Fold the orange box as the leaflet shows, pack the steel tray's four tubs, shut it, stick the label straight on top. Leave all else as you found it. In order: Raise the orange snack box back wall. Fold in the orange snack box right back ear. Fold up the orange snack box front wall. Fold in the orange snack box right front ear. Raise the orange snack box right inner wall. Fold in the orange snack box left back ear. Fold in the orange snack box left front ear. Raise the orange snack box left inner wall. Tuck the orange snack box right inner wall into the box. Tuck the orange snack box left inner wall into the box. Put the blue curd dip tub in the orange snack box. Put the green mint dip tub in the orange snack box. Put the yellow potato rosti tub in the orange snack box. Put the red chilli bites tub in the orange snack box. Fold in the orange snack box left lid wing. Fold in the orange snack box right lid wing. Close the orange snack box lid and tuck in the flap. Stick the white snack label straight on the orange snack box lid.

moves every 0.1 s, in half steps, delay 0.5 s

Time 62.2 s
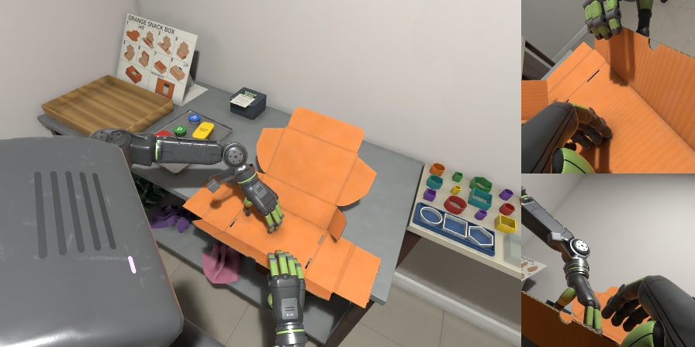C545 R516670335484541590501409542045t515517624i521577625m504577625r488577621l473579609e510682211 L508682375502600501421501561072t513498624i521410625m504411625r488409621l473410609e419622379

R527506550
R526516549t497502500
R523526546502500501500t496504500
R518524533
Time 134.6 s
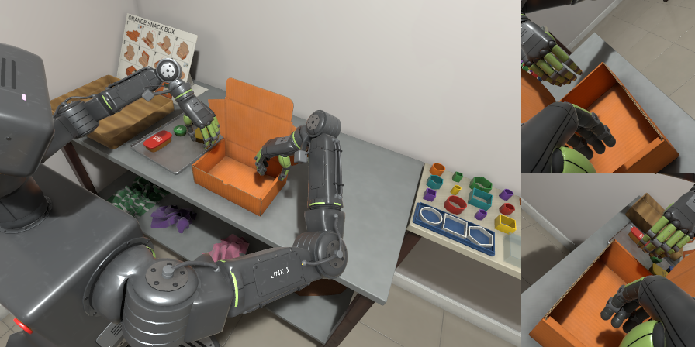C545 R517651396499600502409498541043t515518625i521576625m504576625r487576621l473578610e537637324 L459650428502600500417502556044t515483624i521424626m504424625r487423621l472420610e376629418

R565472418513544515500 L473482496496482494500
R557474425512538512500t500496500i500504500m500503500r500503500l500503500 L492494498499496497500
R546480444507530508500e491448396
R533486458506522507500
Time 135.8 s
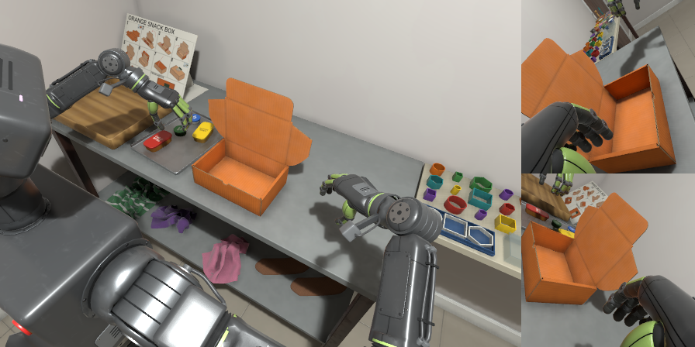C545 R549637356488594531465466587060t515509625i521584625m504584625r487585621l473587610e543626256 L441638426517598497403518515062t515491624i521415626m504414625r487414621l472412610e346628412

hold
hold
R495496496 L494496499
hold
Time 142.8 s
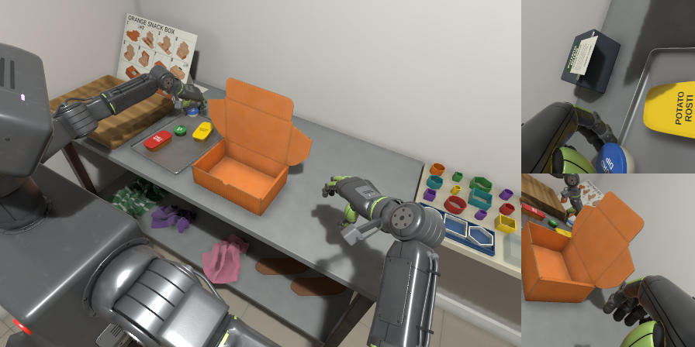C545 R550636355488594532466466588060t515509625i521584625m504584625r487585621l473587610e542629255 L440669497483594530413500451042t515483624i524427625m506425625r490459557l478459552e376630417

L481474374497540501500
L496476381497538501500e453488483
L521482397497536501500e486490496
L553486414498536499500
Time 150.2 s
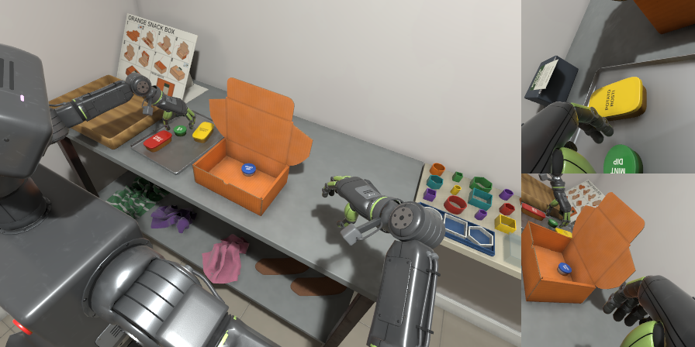C545 R549636355488594532466466588060t515509625i521584625m504584625r487585621l473587610e542629255 L430677478495599516404500473070t515496624i524411625m506411625r490460566l479461560e355634414

Li500512500m500512500
Lt500489500i500512500m500512500
Lt500499500i500501500m500501500
Lt500492499i499502500m500503499r500500499l500500498
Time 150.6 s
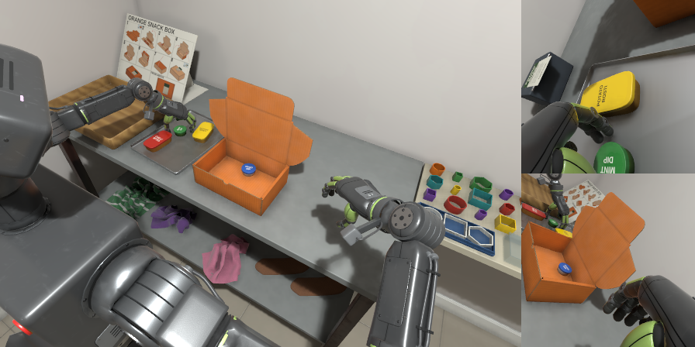C545 R549636355488594532466466588060t515509625i521584625m504584625r487585621l473587610e542629255 L430680478495599517404500473069t515496624i524411625m506411625r490460566l479461560e356635413

Lt501484497i499505499m500506498r500500497l501500497
Lt501481496i499509498m500509497
Lt501481496i499512498m500512497r500500497l501499497
Lr500500497
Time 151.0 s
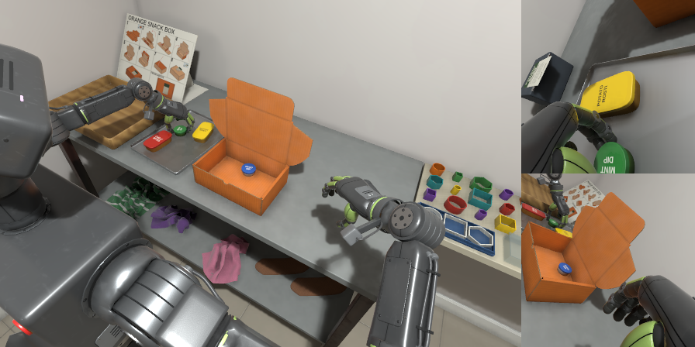C545 R549636355488594532466466588060t515509625i521584625m504584625r487585621l473587610e542629255 L430680478495599517404500473044t515484625i524425626m506424626r490460566l479461560e355635413

Ll501499498
Lt501480496i499510498r500500497l500500498
hold
Lr500499497l500500498
hold
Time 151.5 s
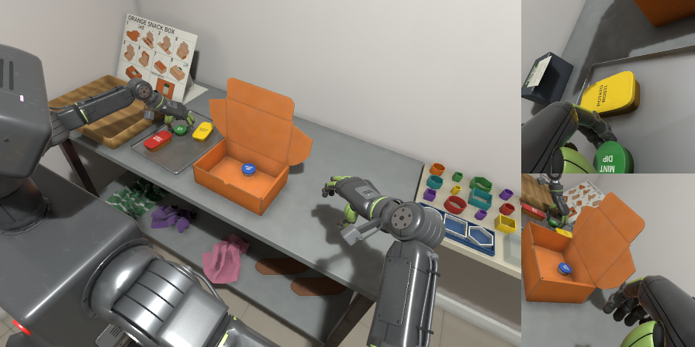C545 R549636355488594532466466588060t515509625i521584625m504584625r487585621l473587610e542629255 L430680478495599517404500473042t515481624i524425625m506423625r490460563l479461557e355635413

hold
L496496498r500499498l500499499
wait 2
Lr499498499l500499499
hold
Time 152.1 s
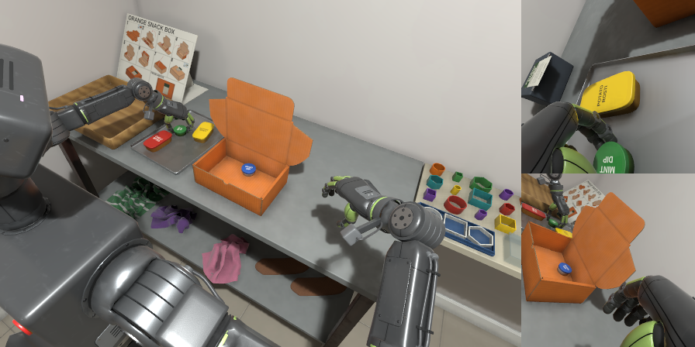C545 R549636355488594532466466588060t515509625i521584625m504584625r487585621l473587610e542629255 L430680478495599517404500473042t515482624i524426625m506424625r490460558l479460553e355635413

L499476497
L500438496
L498416481500506500500
L499420455500516500500
L498434424500528500500
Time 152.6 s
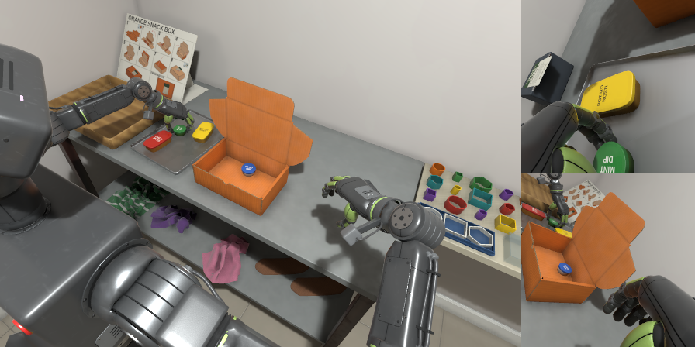C545 R549636355488594532466466588060t515509625i521584625m504584625r487585621l473587610e542629255 L430680478495599517404500473042t515482624i524426625m506424625r490458556l478459551e355635413

L500446396500538500500e455484488
L508456384499544502500e463484489
L520462386497546501500
L544472397497542501500
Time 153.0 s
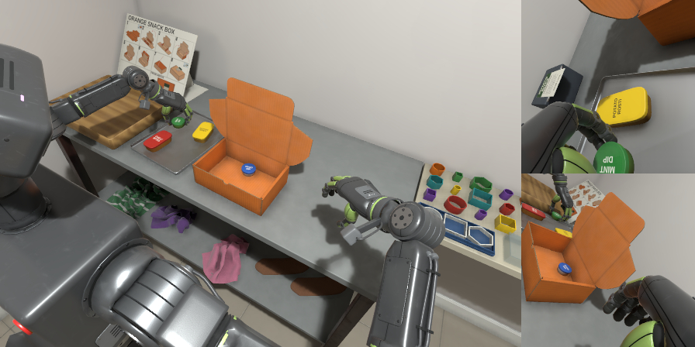C545 R549636355488594532466466588060t515509625i521584625m504584625r487585621l473587610e542629255 L430667476496598517403500476042t515482624i524426625m506424625r490457556l478458551e354632414

L569482413498534499500
L592488426498528499500
L607494435500526500500
L615496439500526500500
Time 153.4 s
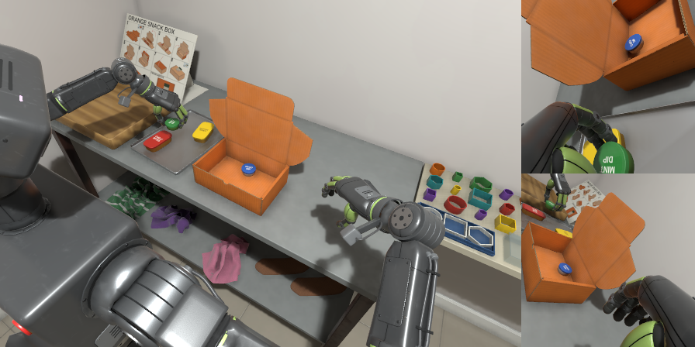C545 R549636355488594532466466588060t515509625i521584625m504584625r487585621l473587610e542629255 L431656454501598518400500504042t515482624i524426625m506424625r490457556l478458551e346628412

L614496440498526499500e605494516
L609502441498524499500
L607508442501520498500
L598522446501512498500
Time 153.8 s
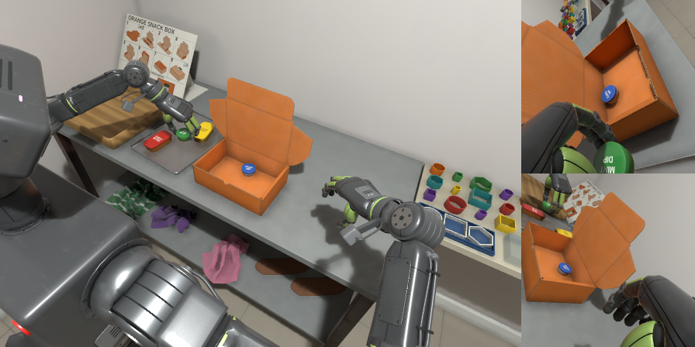C545 R549636355488594532466466588060t515509625i521584625m504584625r487585621l473587610e542629255 L448653436505598517404500528042t515482624i524426625m506424625r490457556l478458551e353629415

L586540452501506498500
L564556462
L531564477
L507566490
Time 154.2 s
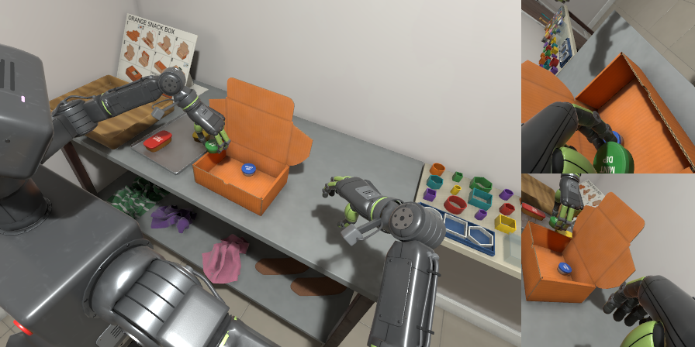C545 R550636355488594532466466588060t515509625i521584625m504584625r487585621l473587610e542629255 L473653423507599515411500546042t515482624i524426625m506424625r490457556l478458551e376628418

L497562496
L496554498
L496550500
L496536500t501490499i500505500m500505499
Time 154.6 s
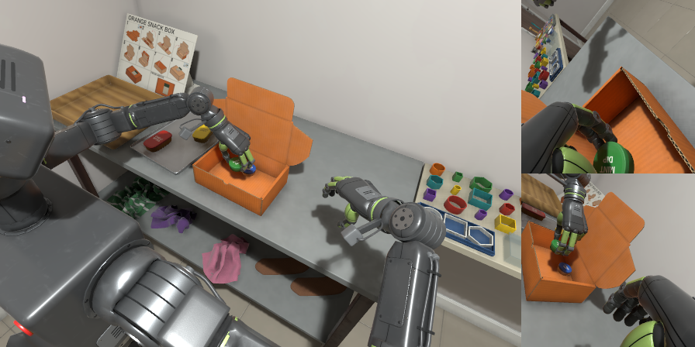C545 R550636355488594532467466588060t515509625i521584625m504584625r487585621l473587610e542629255 L490663414508599515413500550042t515482624i524426625m506424625r490457556l478458551e393632415

L498516499t500499500i500501500m500501500
Lt500502500i500498500m500498500
Lt500504500i500496500m500496500
Lt500506500i500491500m500492500r500501502l500501501
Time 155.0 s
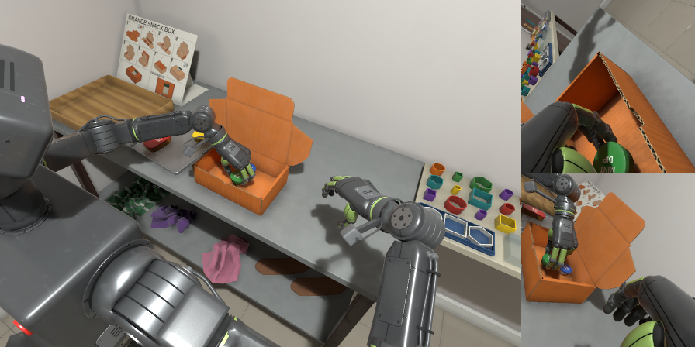C545 R549636355488594532466466588060t515509625i521584625m504584625r487585621l473587610e542629255 L490675413509598515413500549042t515482624i524426625m506424625r490457556l478458551e393639413

Lt500506500r501503503l501503503
Lt500503500m500497500r500501505l500501504
Li500499500r500501503l501501503
Lr500499505l500499504
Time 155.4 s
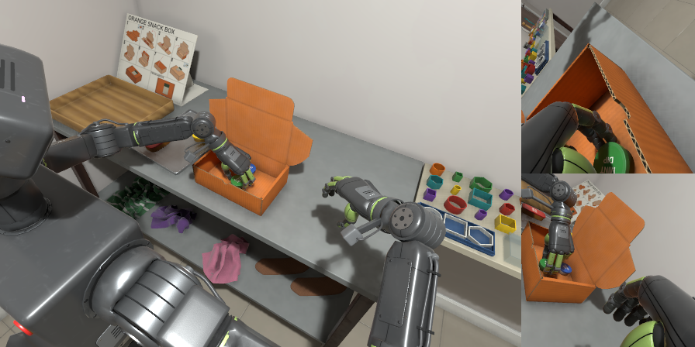C545 R549636355488594532466466588060t515509625i521584625m504584625r487585621l473587610e542629255 L490680413509598515413500549045t515484624i524425625m506423625r490457556l478458551e392642412

Lr500501505l501501504
Lr500501505l501501504
hold
hold
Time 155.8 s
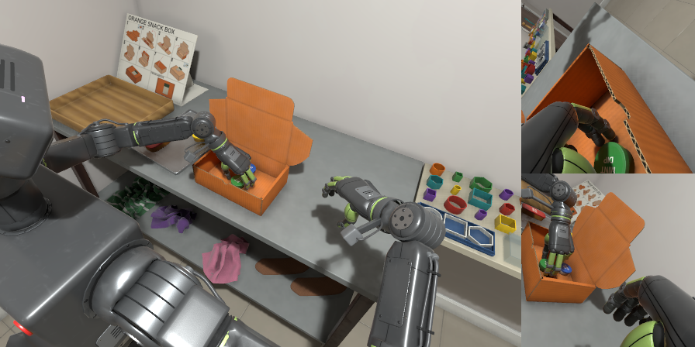C545 R549636355488594532466466588060t515509625i521584625m504584625r487585621l473587610e542629255 L490680413509598515413500549059t515490624i524417626m506416625r490459559l478460554e392642412

L496470498
L496442498e507466512
L497426501
L499424502
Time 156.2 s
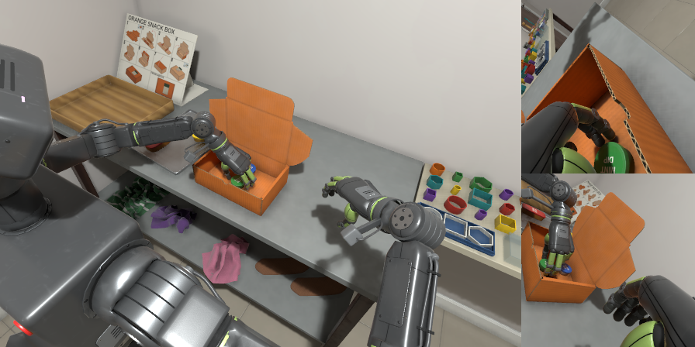C545 R549636355488594532466466588060t515509625i521584625m504584625r487585621l473587610e542629255 L490680413509598515413500549058t515490624i524417626m506416625r490460565l479461559e392642412

L499418502
L491418505t500502500i500498500m500498500
L449444525502498501500
L403472547503496499500t500504500i500496500m500496500
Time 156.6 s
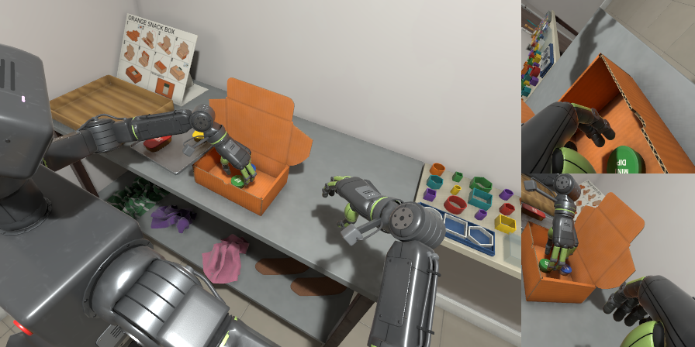C545 R549636355488594532466466588060t515509625i521584625m504584625r487585621l473587610e542629255 L490672413509598515413500549058t515490624i524417626m506416625r490460566l479461559e392638413

L377488560503496499500
L375488561503496499500t500504500i500496500m500496500e392496505
L379490561503496499500t500503500e395492498
L382490560503496499500t500504500i500496500m500496500
